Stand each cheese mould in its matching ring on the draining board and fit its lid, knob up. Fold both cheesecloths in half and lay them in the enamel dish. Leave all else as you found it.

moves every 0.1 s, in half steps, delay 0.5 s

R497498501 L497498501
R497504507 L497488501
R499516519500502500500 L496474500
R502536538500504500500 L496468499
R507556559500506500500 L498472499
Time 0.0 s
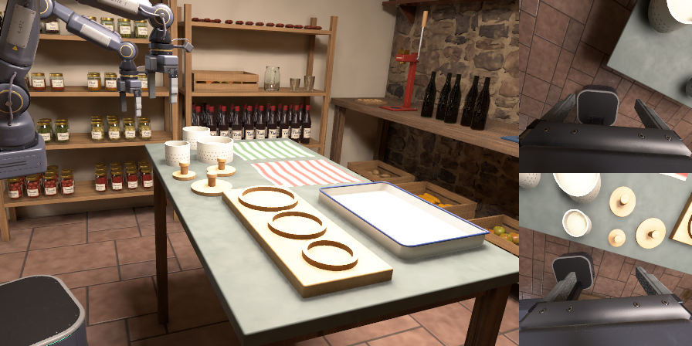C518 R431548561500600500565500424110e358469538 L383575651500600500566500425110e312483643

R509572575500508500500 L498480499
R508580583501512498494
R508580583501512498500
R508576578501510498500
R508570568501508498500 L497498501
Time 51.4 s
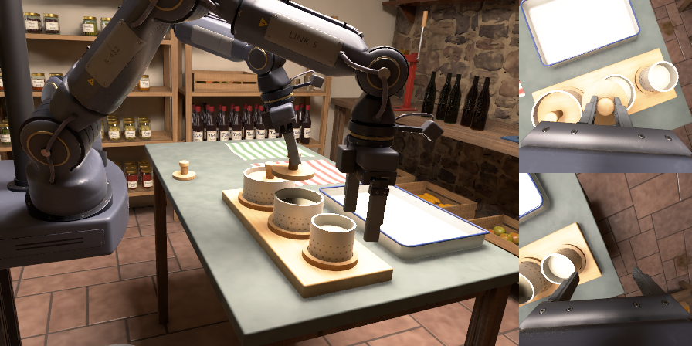C518 R538569397500600500504500400098e465485413 L521565466533594497492500400029e435491503

L497498503
L497500503
L497508503
L497520503
L497534503
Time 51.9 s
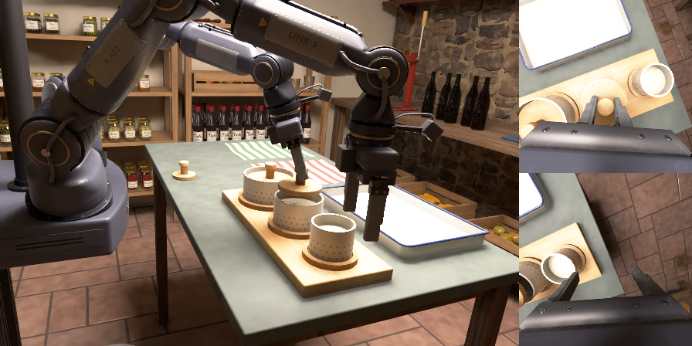C518 R538569397500600500504500400098e465485413 L525571459534594496490500401029e438497499

L497542503
L497536503
L497524501499500497515
L497510501
L496502500500500500500
hold
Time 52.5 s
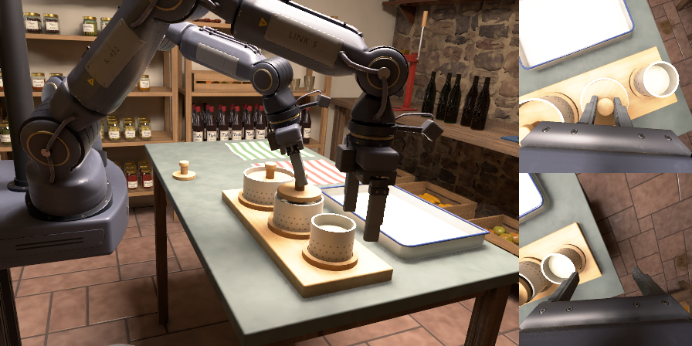C518 R538569397500600500504500400098e465485413 L524575459534594496490500401029e439498499

hold
L497498501
hold
hold
hold
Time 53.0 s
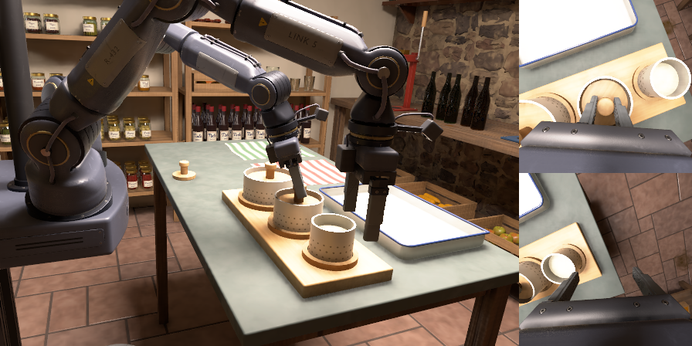C518 R538569397500600500504500400098e465485413 L525581459535594496490500400029e440500499

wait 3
L497478503
R494498504 L497456503
R486498518500498500500 L493438508
R477500536500496500500 L484434519
R460504568500492500500 L469448546499500502500
R443506596500490500500 L455470570
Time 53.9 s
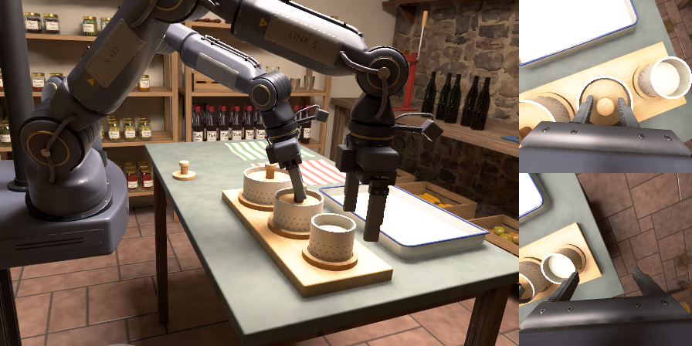C518 R538569397500600500504500400098e465485413 L524581459534594496490500400044e440500498

R434506612500486500500 L439488594500500504500
R432508613500484500460 L429494608502500505500
R430510616500482500460 L424498616502500507500
R430508616500480500460 L424500616502500507500
R433506615500478500500 L425500614502500507500
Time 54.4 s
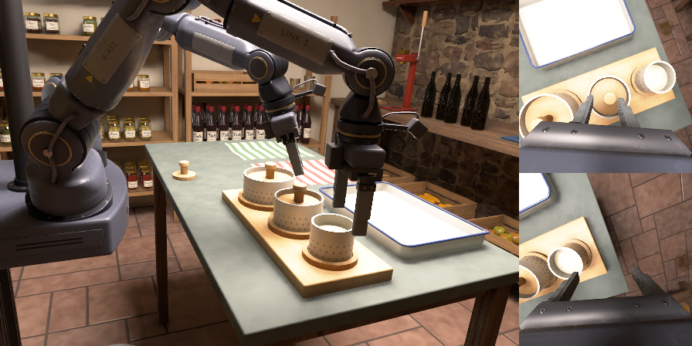C518 R533570405500600500507500400098e461481415 L521568464534594496490499401044e435491504

R433508615500478500460 L425498614501500509500
R431508615500478500473 L425498614501500509500
R433508613502476501500 L425500612501500509500
R433510615502474501500 L424500616501500509500
R433510613500476500500 L425498614501498509500
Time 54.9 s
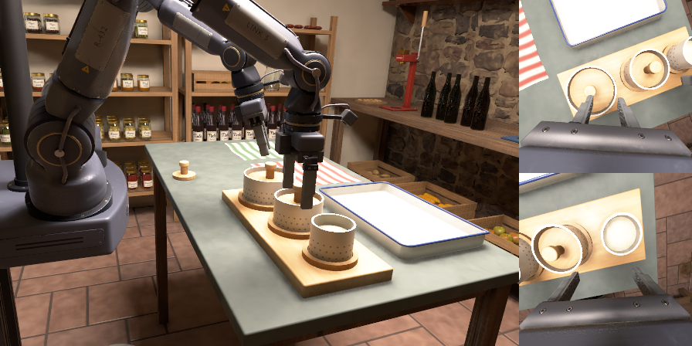C518 R516573436500600500523500403092e451473421 L504566492530595497490500401044e422475523

R431508615500476500500 L425498614503500510500
R431508615502474501500 L425498614503500510500
R434508612502476501500 L426498610501500509500
R433510613500476500500 L425498612501500509500
R431510615500476500500 L425500612503500510500
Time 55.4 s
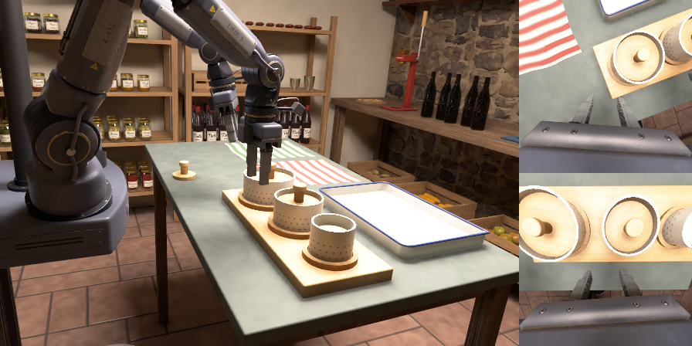C518 R498576467500600500543500410050e448470429 L484566523523597497490499401044e406468543

R433508615502476501500 L425498614503498510500
R435508610502478501500 L426498610501500509500
R434510612502480501500 L426498610501500509500
R434510612502480501500 L426498610502500507500
R435508610500482500500 L429498609503500508500
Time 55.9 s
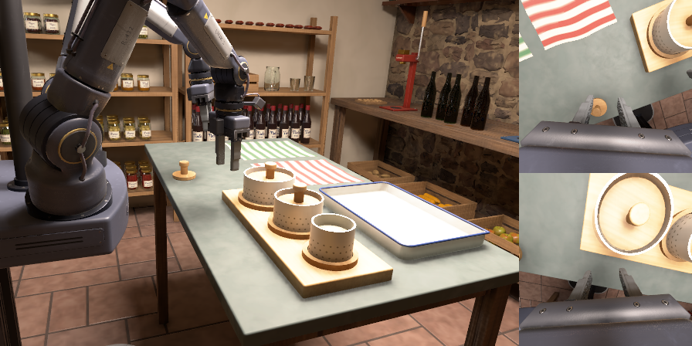C518 R482578495500600500561500421050e449471445 L466566551516599497490499401044e389466555

R435510610500484500500 L429498609503500508500
R437512604502486501500 L428498611502500507500
R446520588503488499500 L425498612502500507500
R459526565503492499500 L428498605
R475526542502496501500 L441502589502500505500e530512523
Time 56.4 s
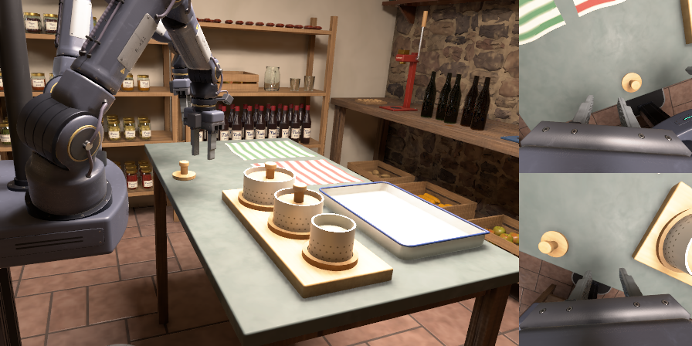C518 R465581527500600499576500435050e448477467 L446566582508600498490499401044e379466560

R487520521502498501500 L453508570
R495510507 L470512544
L482512523
L493506508
hold
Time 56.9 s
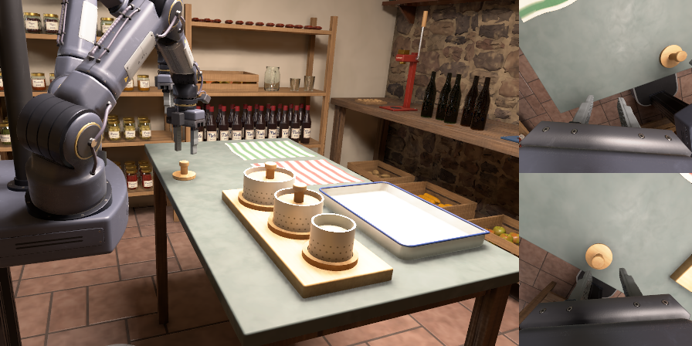C518 R448586556500600499585499447050e442488488 L425566616502600499490499401044e380468564

hold
hold
hold
hold
R500500494 L502498494
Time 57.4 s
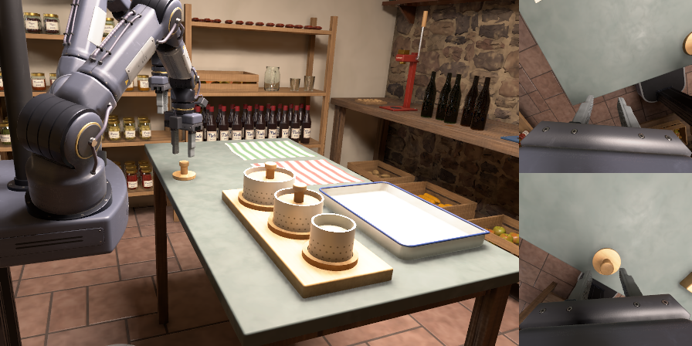C518 R446589559500600500585500448050e441491491 L418569628500600499490499401044e385471568

hold
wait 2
R501512498
R501528498
R499538497
R499540497
